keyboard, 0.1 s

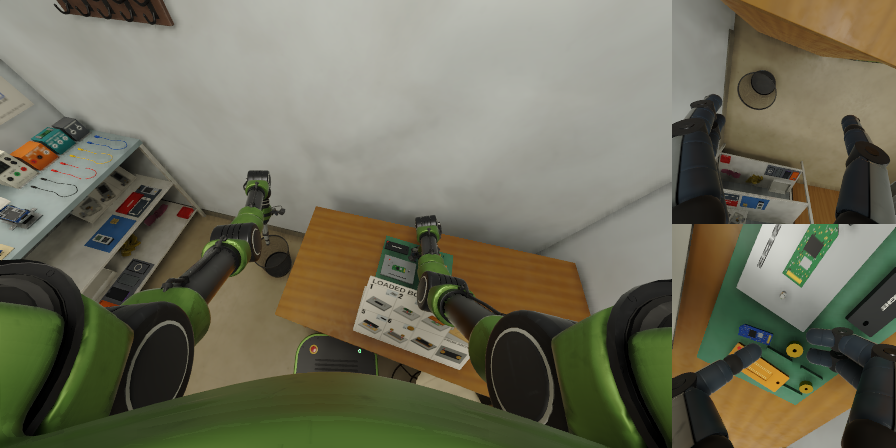R 375 956 357, 3 100 -7, -34 7 94, 44, tips 0 -31 129, 12 30 131, -12 30 131. L -287 858 501, 0 100 0, -3 0 -100, 126, tips 0 75 145, 12 -74 147, -12 -74 147. Base. Camera 1016, 0 86 52, 100 0 0

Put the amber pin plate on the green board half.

R> d19 k1 q9 l1
